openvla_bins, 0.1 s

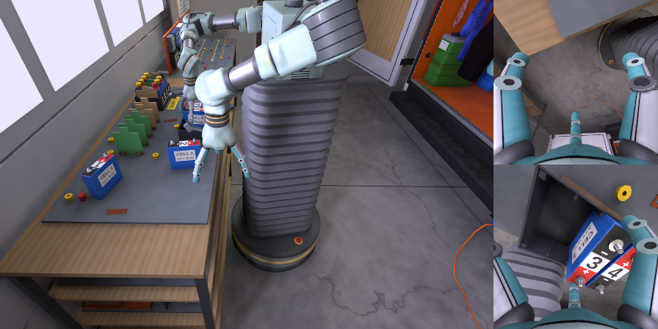R -239 -233 1230, -1 77 64, 1 -64 77, 142, tips 0 -112 126, 71 36 145, -70 35 145. L -75 6 767, -1 77 64, -17 -63 76, 142, tips 0 82 147, 71 -41 147, -71 -41 147. Base. Camera 729, 1 -77 -64

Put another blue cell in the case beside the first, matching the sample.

128 128 128 128 128 128 255 128 128 128 154 137 120 102 136 121 128 128 128 128 128 128 255 128 128 128 128 128 128 128 128 128 128 128 128
